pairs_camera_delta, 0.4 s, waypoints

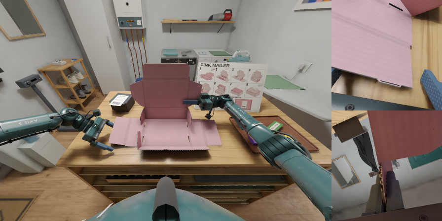R 102 -47 582, -100 0 0, 0 50 -86, 3. L -253 137 549, 71 53 46, 2 64 -77, 110. Base. Head 0 40. Camera 482, 0 -77 -64

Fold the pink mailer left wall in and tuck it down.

R: position x=-1 y=+34 z=+26 rotation rx=+0.1 ry=+0.1 rz=-0.4 grip=-3 | L: position x=+0 y=+0 z=+0 rotation rx=+0.0 ry=+0.2 rz=+0.1 grip=+1 | base forward=+0 left=+0 turn_left=+0.0
